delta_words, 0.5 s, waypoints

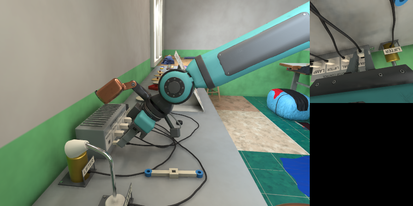R -92 273 464, -66 74 8, -12 0 -99, 17. Camera 325, 0 32 95, 100 0 0

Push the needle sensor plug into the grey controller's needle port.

R left 4 up 1 away 1 tipaway 0 close 17
